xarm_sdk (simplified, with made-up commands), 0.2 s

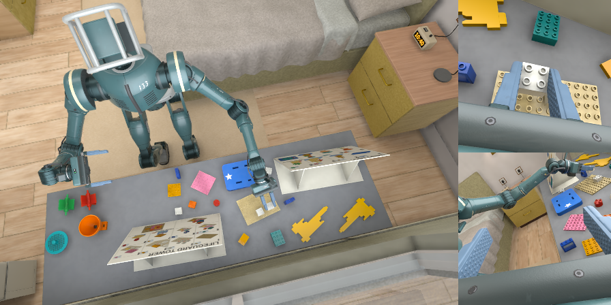R 415 -139 301, 1 99 -11, 95 -4 -30, 110. L 673 490 76, 81 13 -57, 17 -99 0, 30. Base. Camera 827 287 1256, -36 6 -93, 21 98 -2
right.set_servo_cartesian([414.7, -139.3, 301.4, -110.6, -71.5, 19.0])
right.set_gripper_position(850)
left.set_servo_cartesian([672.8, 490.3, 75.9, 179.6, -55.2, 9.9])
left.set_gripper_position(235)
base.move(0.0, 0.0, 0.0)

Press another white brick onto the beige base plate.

right.set_servo_cartesian([414.7, -139.4, 301.4, -110.6, -71.5, 19.0])
left.set_servo_cartesian([669.2, 507.5, 59.9, 179.6, -55.2, 12.4])
left.set_gripper_position(141)
base.move(-0.1, 0.3, 0.0)
